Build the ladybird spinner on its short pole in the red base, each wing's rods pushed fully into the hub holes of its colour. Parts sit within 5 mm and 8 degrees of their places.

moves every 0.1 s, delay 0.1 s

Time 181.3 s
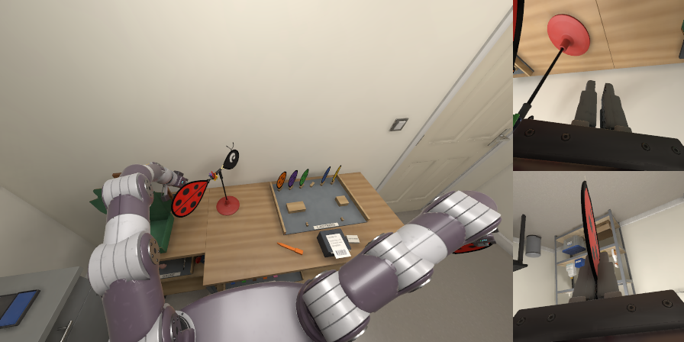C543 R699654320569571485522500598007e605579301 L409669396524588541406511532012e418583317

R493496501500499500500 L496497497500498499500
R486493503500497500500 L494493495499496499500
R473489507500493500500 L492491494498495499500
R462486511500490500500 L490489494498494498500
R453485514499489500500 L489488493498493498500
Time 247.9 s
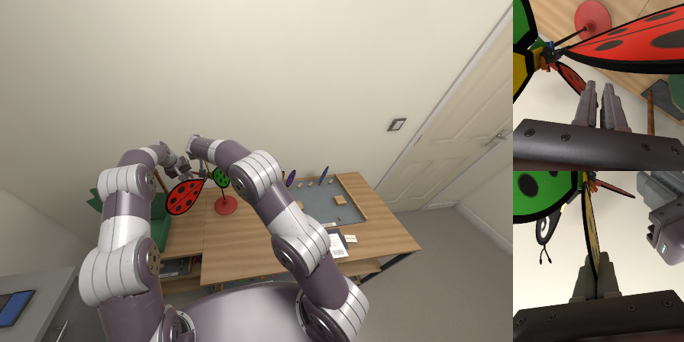C544 R439619402476566571406503466007e498562312 L417649394515593534414529458012e429570312

R514501491506497509500
R513502489505497509500
R510502491504497506500
R507501494503498504523e507501497
R504501496
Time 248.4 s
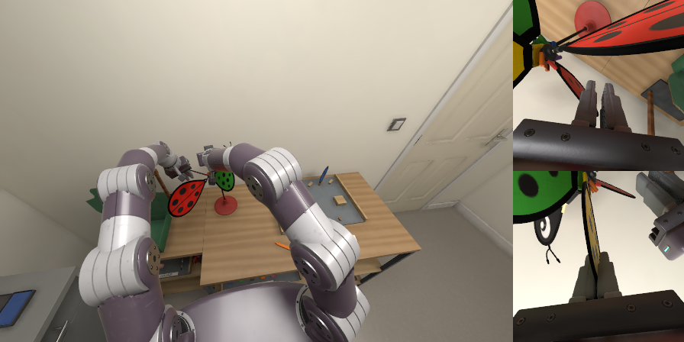C543 R444619398462554576409492460021e507556307 L417649394515593534414529458012e428570312

hold
R501500499
R501499499
R503493497
R505486494
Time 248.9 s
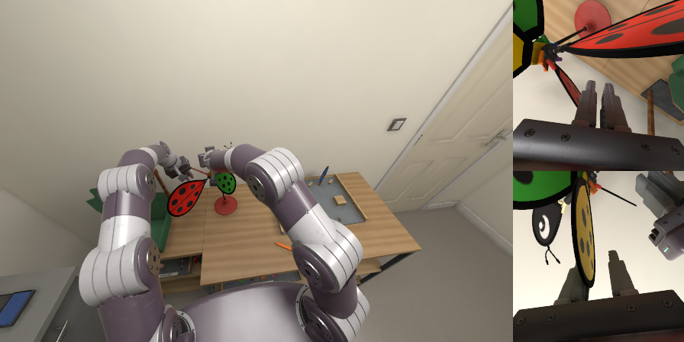C544 R445619398462553576409492460030e507555306 L417649394515593534414529458012e428570312

R507475490
R511468488
R525475487499504500500
R539487486499508500500
R548498487499510500500
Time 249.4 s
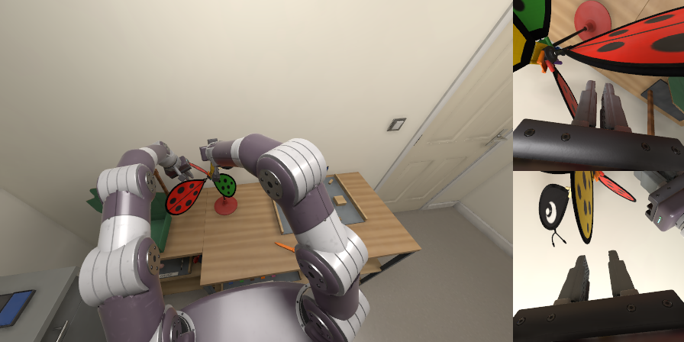C543 R455607392466554577407492465030e515545299 L417649394515593534414529458012e429570312

R554507488498511501500
R556511489498511501500
R556513489498511500500
R556514488498512500500
R555514488498513500500
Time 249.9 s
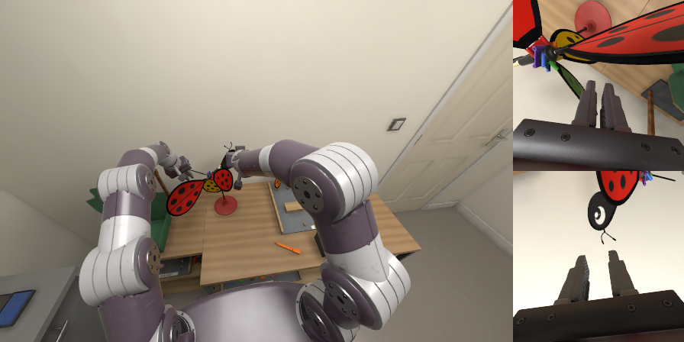C543 R481611387479555581402490482030e524542291 L417649394515593534414529458012e428570312

R555515488498513500500
R555515489498513500500
R555515489498513500500e510498494
R556516489498513500500e508494499 Le500501501
R555516488498513500500
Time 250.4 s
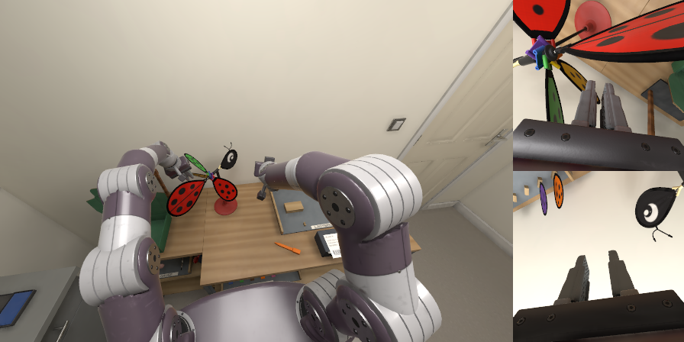C543 R513620381499558581401488507030e533541285 L417650394515593534414529458012e428571313

R555516488498514500500
R555516488498514500500
R555516488498514500500
R555516488498514500500
R555517487498515500500
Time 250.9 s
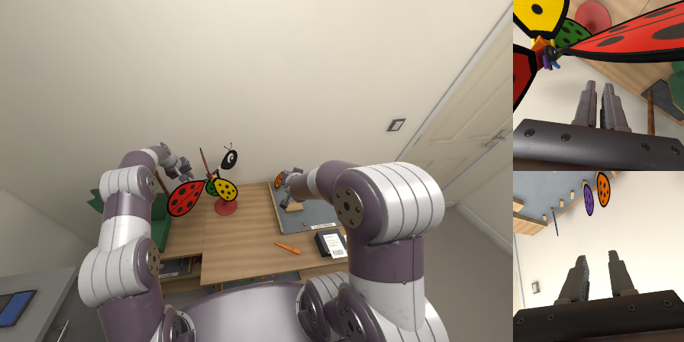C543 R539628376516561578405488529030e537542283 L417650394515593534414529458012e428571313

R555517487499515500500
R555516487498515500500
R555516486498515500500
R554517486498515500500
R554517487498516500500
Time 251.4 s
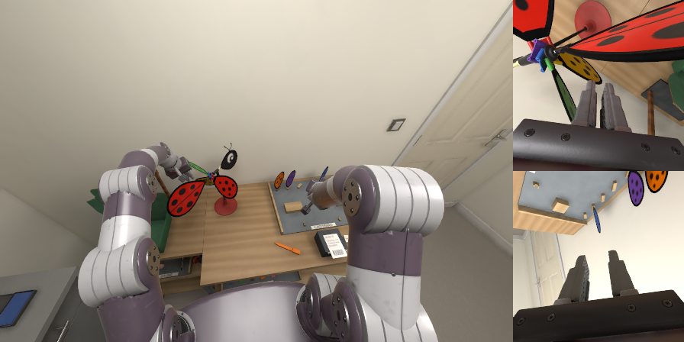C543 R571638369537564568418489556030e543546288 L417650394515593534414529458012e428571313

R554517486498516500500
R554517486498516500500
R554517486498516500500
R553517485498516500500
R553517485498517500500
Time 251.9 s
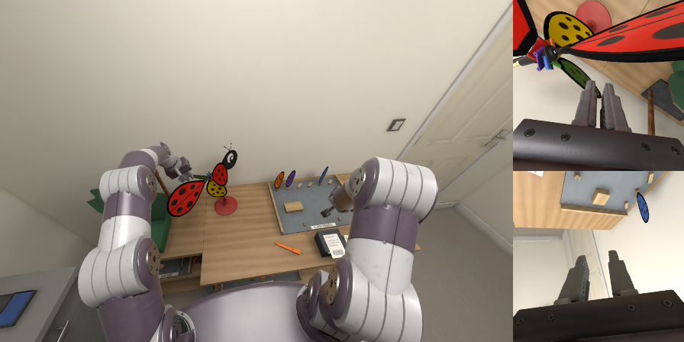C543 R597647364552566554435490575030e551550295 L416650394514593534414529458012e428571313

R553518485498517500500
R552518485498517501500
R552517485498517500500
R552518484498517500500 L500498499501499500500
R551519484498517500500 L499496498502499500500
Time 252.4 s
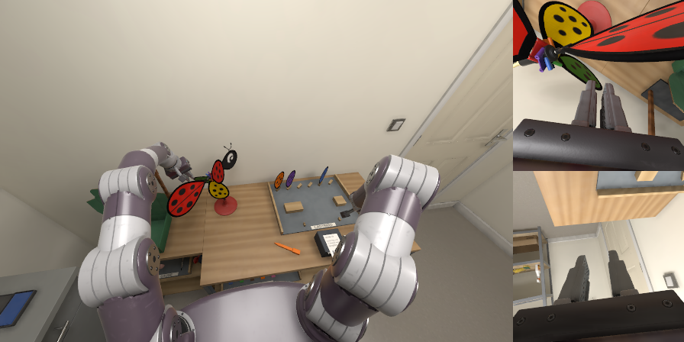C543 R625657357565569533461493592030e564558305 L416650394514593534414529458012e428571312

R550518485498517500500 L498492496503500501500
R550518485498518500500 L496485494506500502500
R550519484498518500500 L495479492509500502500
R549520484498518500500 L495475492511500502500
R547520484498518500500 L494474491512500502500
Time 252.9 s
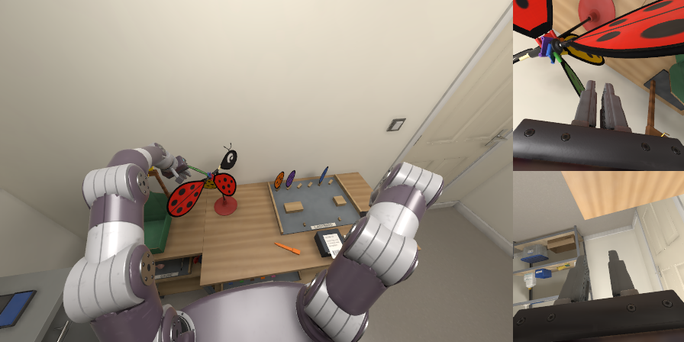C543 R656669349571571505496497600030e585573314 L415641392511587547413532462012e429563304

R543521485498517500500 L494475491511500502500
R536520487499515500500 L494477492510500502500
R524516491499510500500 L495483494507500502500
R512512494499506500500 L496489496504500501500
R504506497500503499500 L497495497502500500500
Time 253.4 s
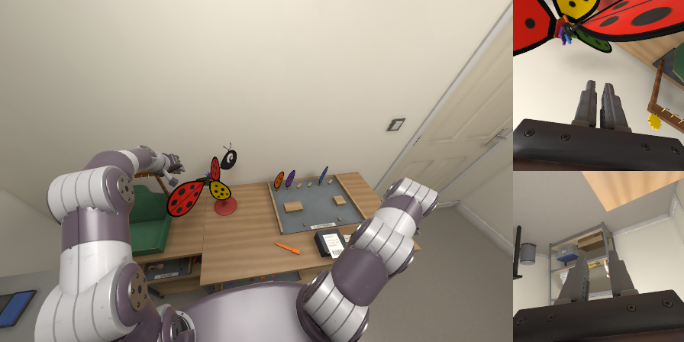C543 R672679344569571486519500598030e595588318 L412631389508579561412534467012e430556295

hold
hold
R499499498500500500500
R500499498
hold
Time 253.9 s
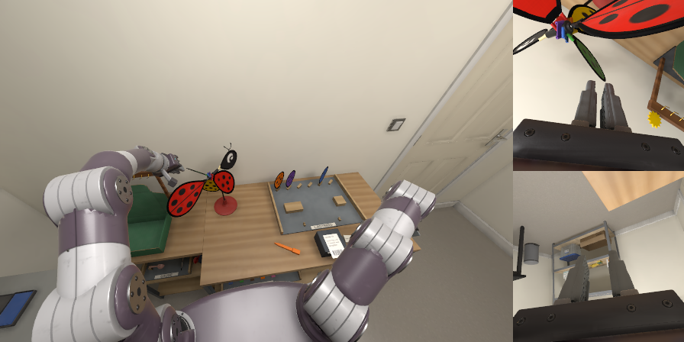C543 R672679343569571486520500598030e595589318 L412631389508579561412534467012e430556294

L499499499
hold
R498498499 L498499499
R497498499 L497499499
hold
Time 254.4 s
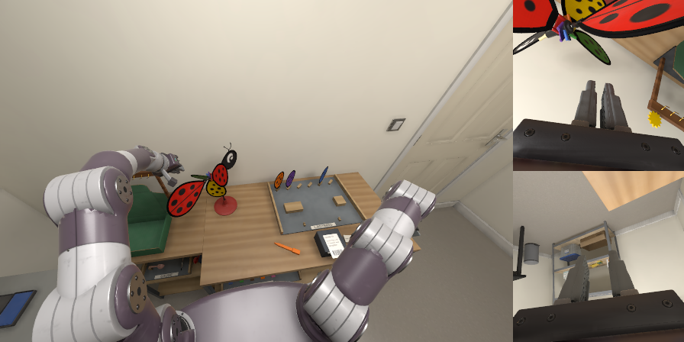C543 R672679343569571486520500598030e595589318 L412630389508579561412534467012e430556294

hold
hold
hold
B499499503
B498497510
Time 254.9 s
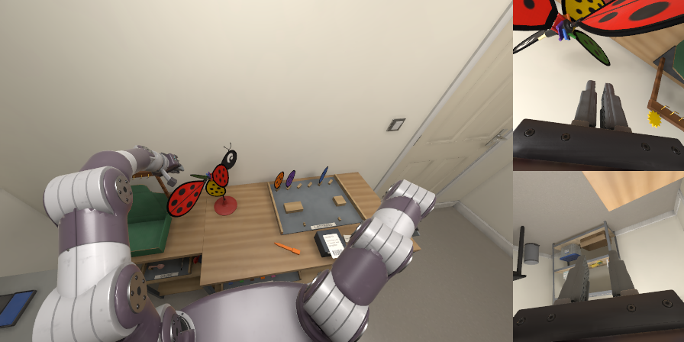C543 R672679343569571486520500598030e595589318 L412631389508579561412534467012e430556294

B495495520
L499499498 B493493529
B491491537
B490488545
B488486553
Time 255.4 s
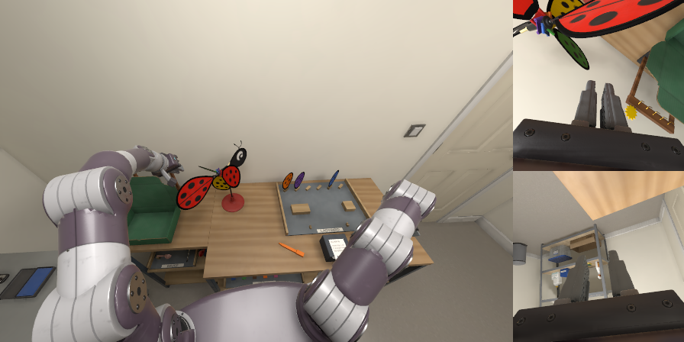C543 R672679343569571486520500598030e595589318 L412630389508579561412534467012e430556294

R499499499 B486485560
B485483566
B484481570
B483481574
B483480578
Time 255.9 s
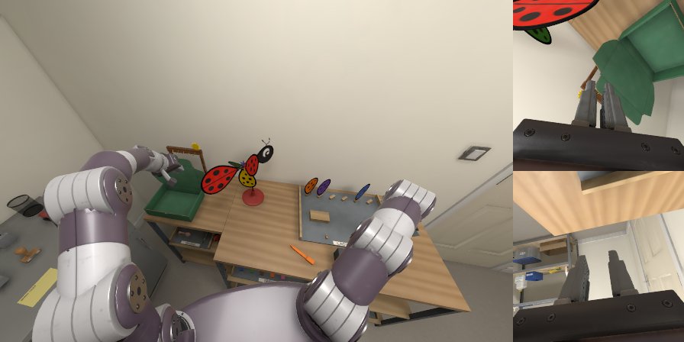C543 R672679343569571486520500598030e595589318 L412630389508579561412534467012e430556294

B483479580
B482479580
B482479579
B482479578
B483480576
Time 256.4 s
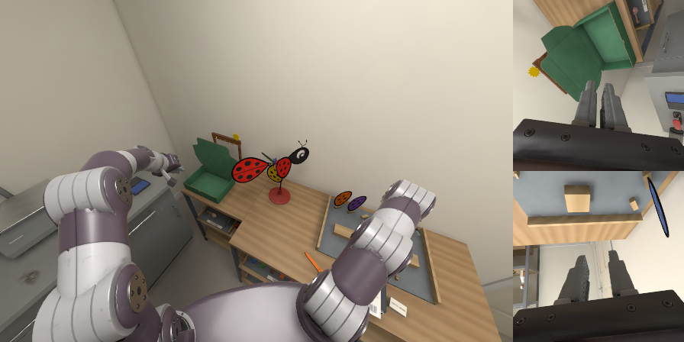C543 R672679343569571486520500598030e595589318 L412630389508579561412534467012e430556294

B484482572
B485483567
B486484561
B488486555
B489488548
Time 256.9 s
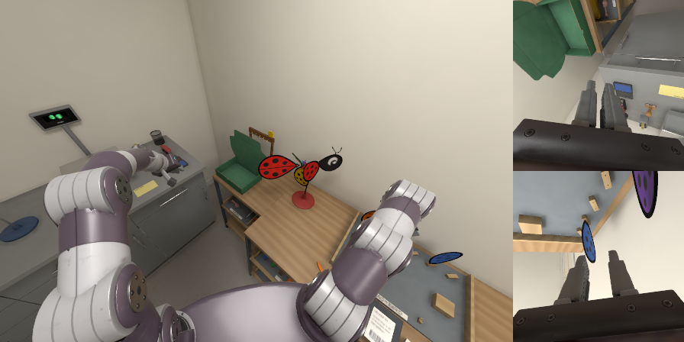C543 R672679343569571486520500598030e596589317 L412631389508579561412534467012e430556297

B491490540
B493492531
B495494522
B496497513
hold
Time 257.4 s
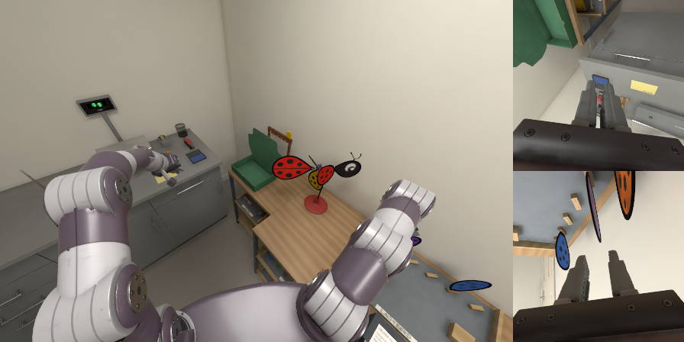C543 R672679343569571486520500598030e595589318 L411631389508579561412534467012e430556295

hold
hold
hold
hold
hold
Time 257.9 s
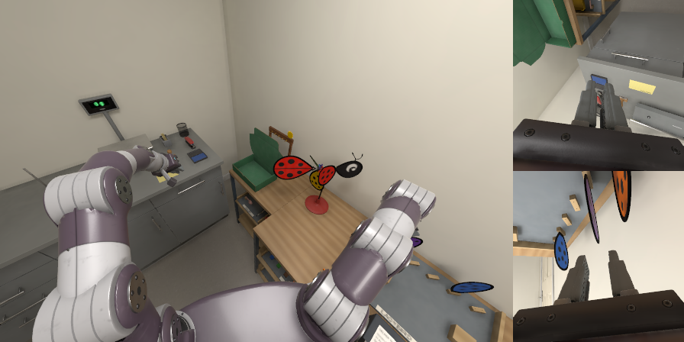C543 R672679343569571486520500598030e595589318 L412631389508579561412534467012e430556294

hold
hold
R500504498
R503511498
R506520497500499500500
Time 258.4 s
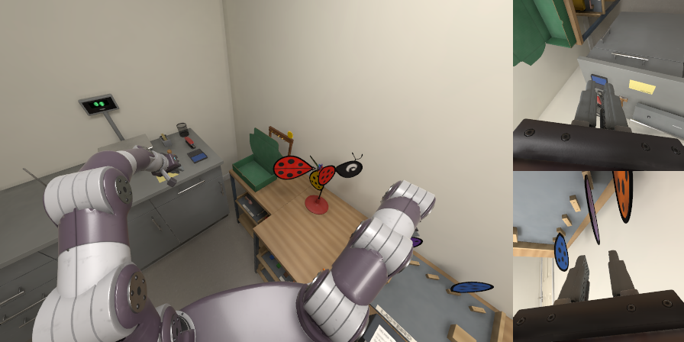C543 R673682343569571486520500598030e596591318 L412631389508579561412534467012e430556294

R509526496
R511528495500499500500
R513525495501499500490
R514520495501499499500
R514515495
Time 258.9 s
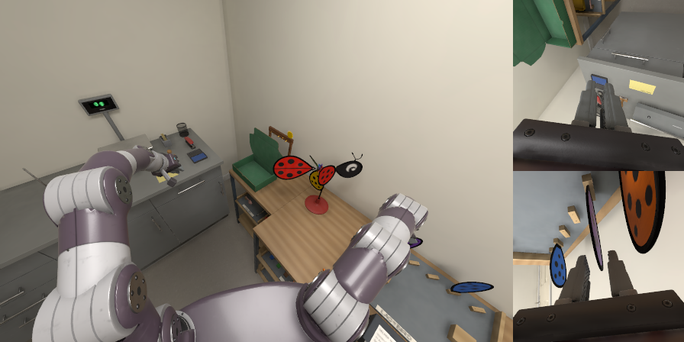C543 R678695341569571487519500598020e599603318 L412630389508579561412534467012e430556294

R511510497
R507506498
R504503498
hold
hold
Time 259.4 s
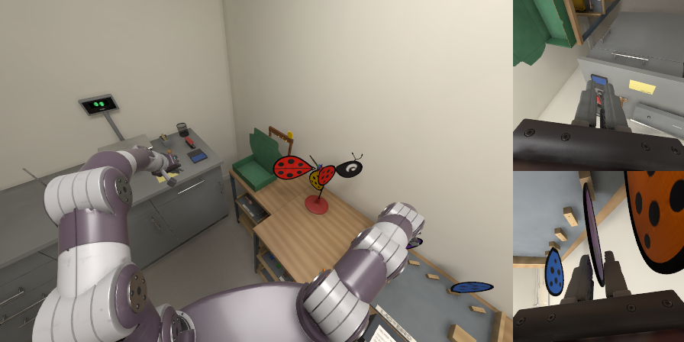C543 R683700340569571487518500598020e602612316 L411631389508579561412534467012e430556294

R499498499500500500480
hold
hold
hold
R499497499
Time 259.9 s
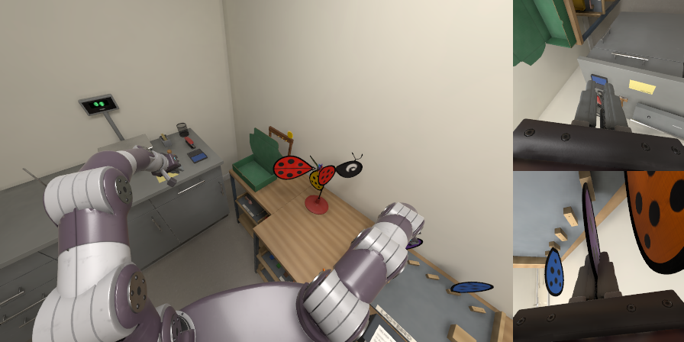C543 R683700340569571487519500598007e602612316 L412631389508579561412534467012e430556294

R499492499
R499486499
R499479498
R499471498
R499461498
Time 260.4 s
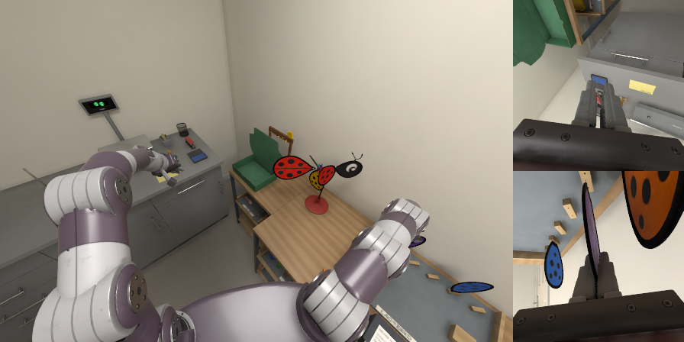C543 R683693340569571487518500598007e602607316 L411631389508579561412534467012e430556294

R499452499
R499446498
R499444498
R499447498
R499453498
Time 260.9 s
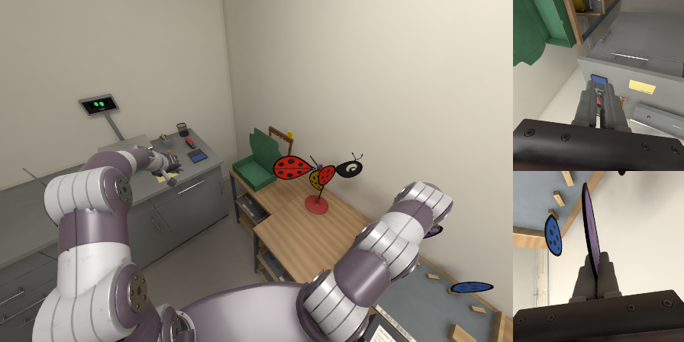C543 R683667341570571488518500598007e599586314 L412631389508579561412534467012e430556294

R499465499
R499478499
R500489499
hold
hold
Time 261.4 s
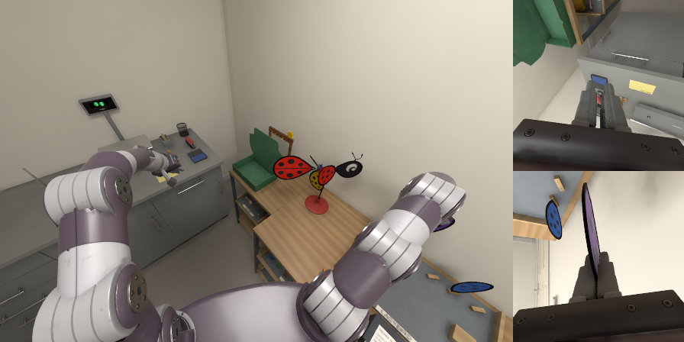C543 R683654341569571487518500598007e596576311 L412631389508579561412534467012e430556294

hold
hold
B501502495
B504505487
B508508477
B511510468
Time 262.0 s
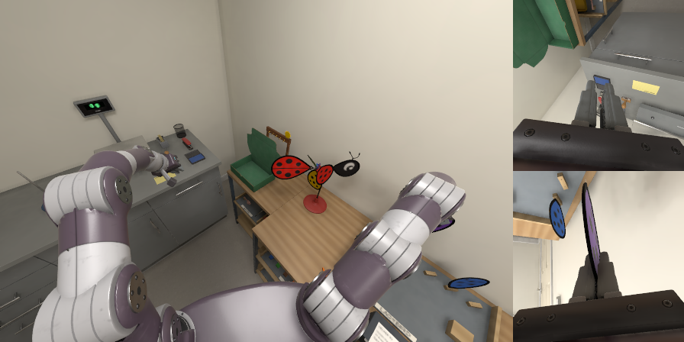C543 R683654341569571487519500598007e595576312 L411630389508579561412534467012e429556295

B513513459
B515516451
B518519444
R499498498 B520520438
B522522432
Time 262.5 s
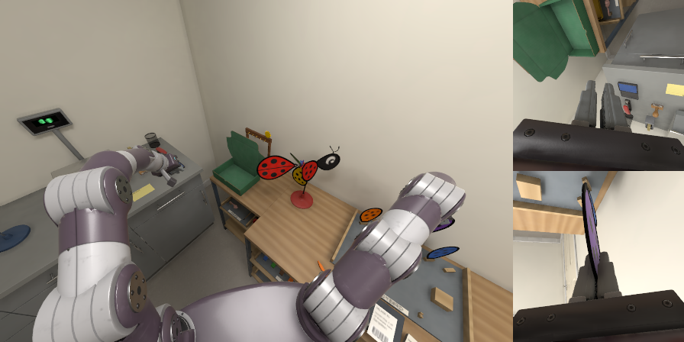C543 R683654341569571487518500598007e595576312 L411630389508579561412534467012e430556295

B524523427
B525524424
B526525422
B526525420
B526525420
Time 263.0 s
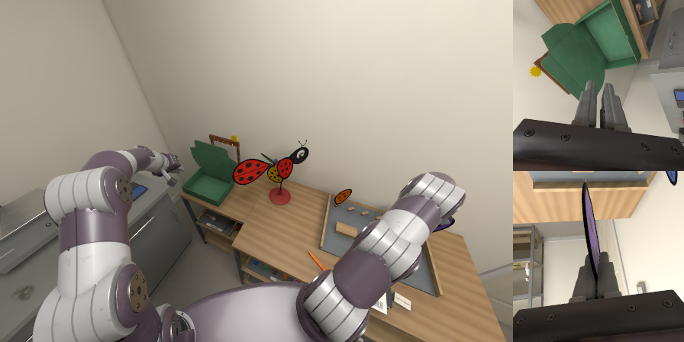C543 R683654341569571487519500598007e595577314 L412631389508579561412534467012e430556292

B526525422
B525525424
B524523427
B522522432
B520520438
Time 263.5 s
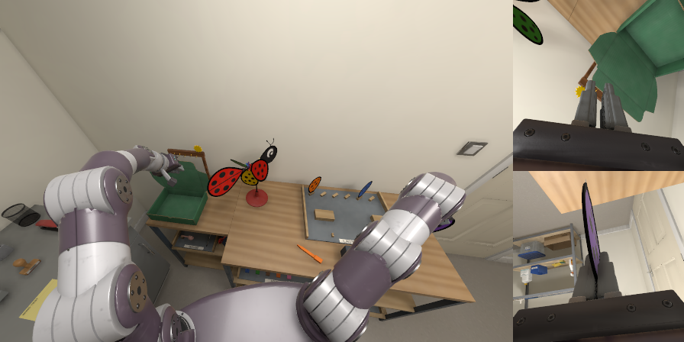C543 R683654341569571487518500598007e596576311 L412631389508579561412534467012e430556294

B518518444
B516515451
B513513459
B510511468
B507508477
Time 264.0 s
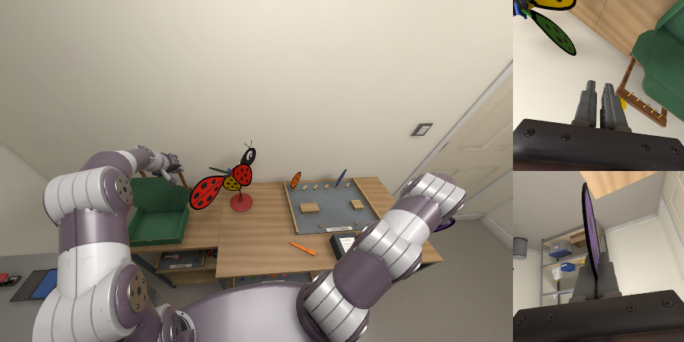C544 R683654340569571487518500598007e596576311 L412631389508579561412534467012e430556294

B504504487
hold
hold
hold
hold
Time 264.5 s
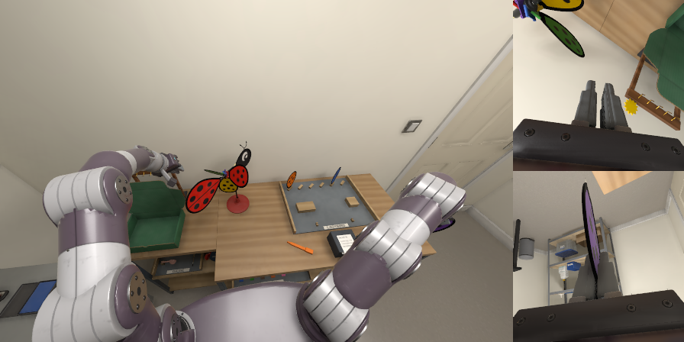C543 R683654340569571487518500598007e596576311 L412630389508579561412534467012e430556294

hold
hold
hold
hold
R493496500500499500500 L502501499499500500500
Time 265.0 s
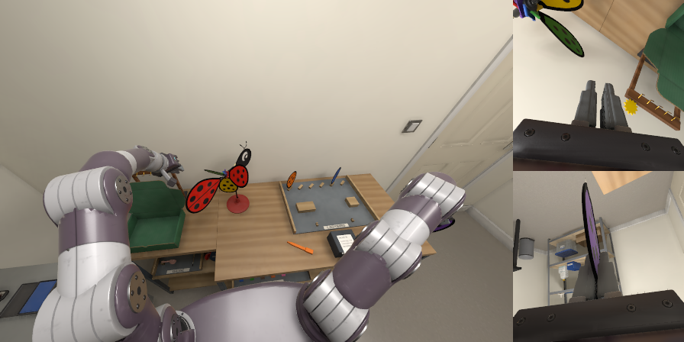C543 R683654341569571487518500598007e596576311 L412631389508579561412534467012e430556294

R485492502500498500500 L504504501498500499500
R473486505500496500500 L506507503497500499500
R462482508500494500500 L509508503496500499500
R454478509500493500500 L510508503496500499500
R451477510500492500500 L511508503496500499500
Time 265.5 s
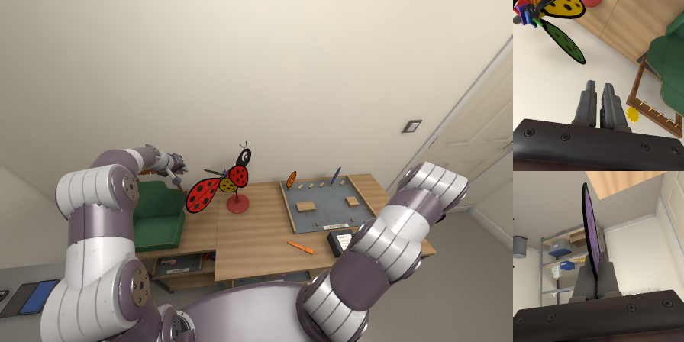C543 R670648344571570493511500599007e588567310 L415634391509582556412533465012e430557297

R450476510500492500500 L511509503496500499500
R450476511501491501500 L511509503496500499500
R450477511501491501500 L511509503496500499500
R450477512500491500500 L511508503496500499500
R449477512500490500500 L511508504496500499500
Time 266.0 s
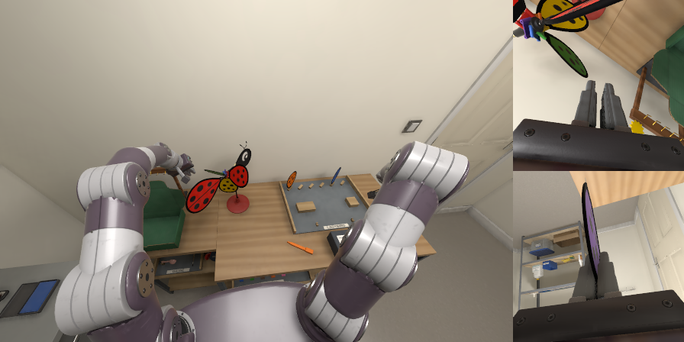C543 R641633351572570507492499600007e567548304 L423640394510587549413532462012e433561304

R449477512500490500500 L511509504496500499500
R449477512500490500500 L511509503496500499500
R450478512500489500500 L511508503495500499500
R449478513500488501500 L511508503496500499500
R449478513500488501500 L512508504496500499500
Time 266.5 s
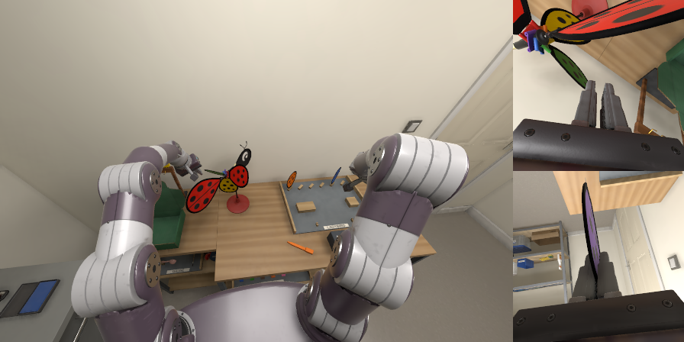C543 R613621358569569521472499596007e551539294 L429645396512590541414530459012e435566309

R449479513500489500500 L511508504496501499500
R449479514501488500500 L511508503496501499500
R448479514501488500500 L509506502497500499500
R448479514500487500500 L506504501498500499500
R448480514500487500500 L503502500
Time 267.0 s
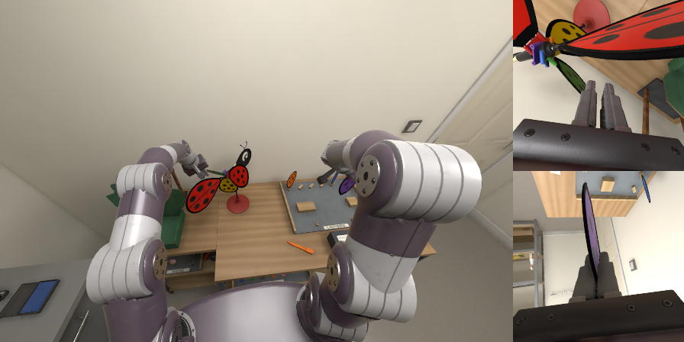C543 R588611365564568535454498589007e543536286 L434649398514593535414528458012e437570314

R448480514501487500500
R448480514501486500500
R447481514500485500500
R447482515500485500500
R446483515501485500500
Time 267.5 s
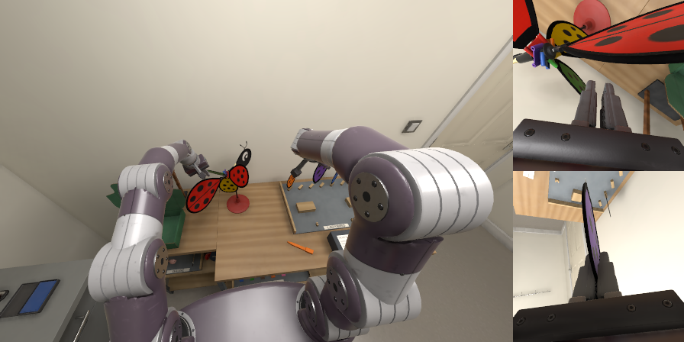C543 R559601373554567551433499574007e539534280 L435649399514593535414529458012e437571315

R446484515501485500500
R446484515500485500500
R445484515500485500500
R445485516501484500500
R445487516501483500500
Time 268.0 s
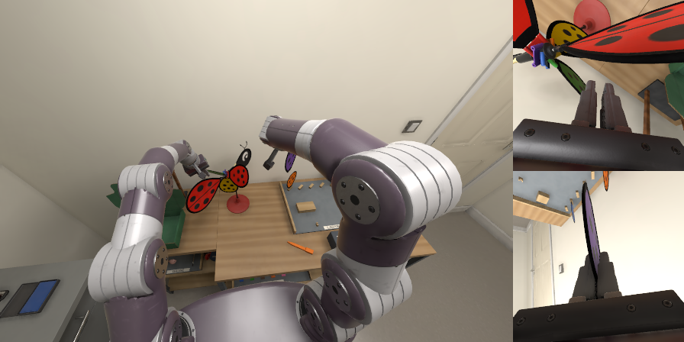C543 R527592382537566565414499551007e533535283 L435649399514593535414529458012e437571314

R444488515501483500500
R444490516501483499500
R443492516501483499500
R443495516501482500500
R444498517501482500500
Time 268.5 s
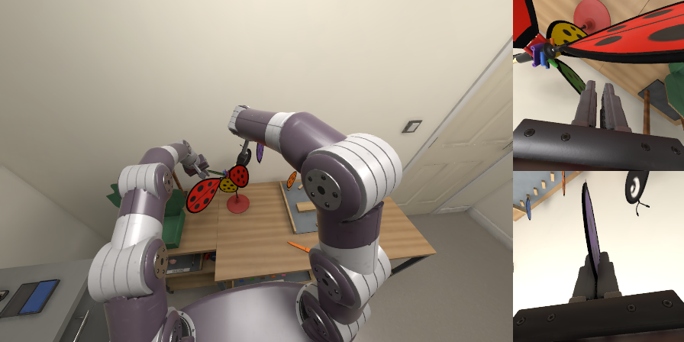C543 R496588390516566574402500522007e525538290 L435649398514593535414529458012e437571314

R444502517502482500500
R444507517502481500500
R447515517501481500500
R452522517501481499500
R462529515502482499500
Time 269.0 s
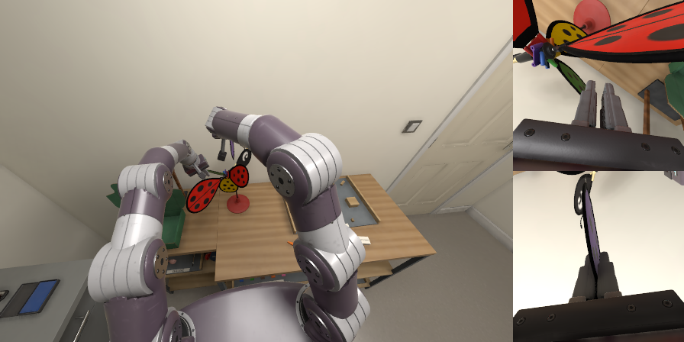C543 R470593399494565576400501492007e516543299 L435649398514593535414529458012e438571314

R472533512501483500500
R482532509501486500500
R490528506501489500500
R495523502
R498515501500497501500
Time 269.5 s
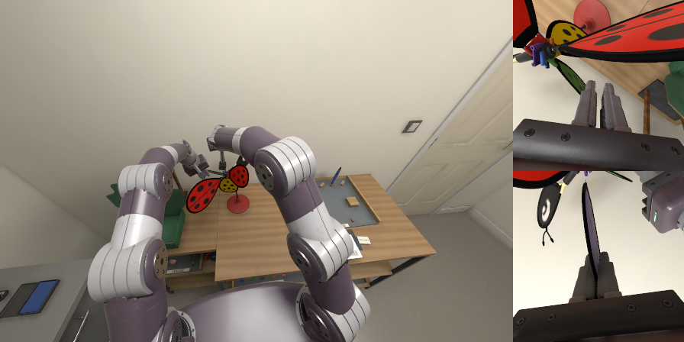C544 R458611405476564573406503467007e511551308 L435649398514593535414529458012e437570314

R500507499
hold
hold
R501499499
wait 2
R502500499 L502498499
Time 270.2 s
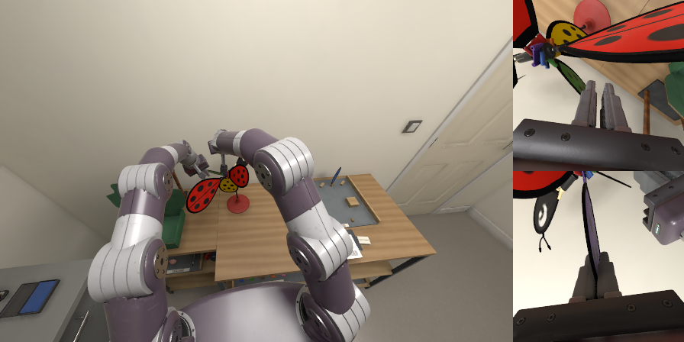C544 R458613405475564573406502466007e511552309 L435649398514593535414529458012e438570314

L503498499
hold
hold
hold
R503502498
R504506497
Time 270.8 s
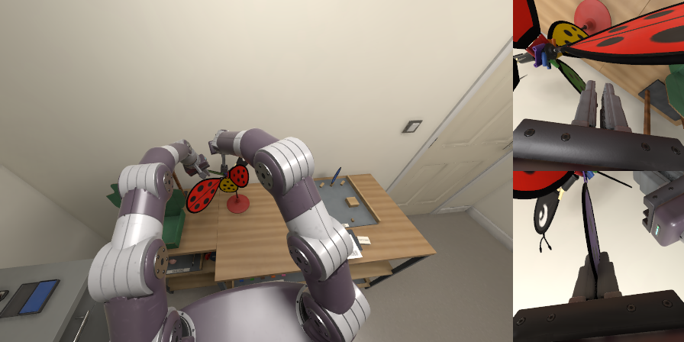C544 R458613405475564573406502466007e511551309 L435649398514593535414529458012e438570314

R503507497
R502506498
hold
R501500498
hold
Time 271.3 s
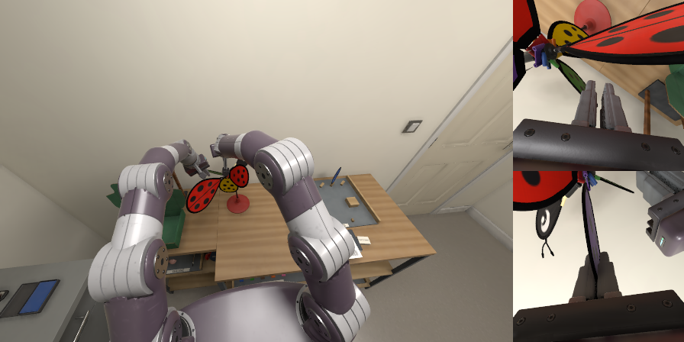C544 R459616405475564573406502466007e511552309 L435649398514593535414529458012e438570314

hold
hold
hold
R501501499
R500502499
R500502499
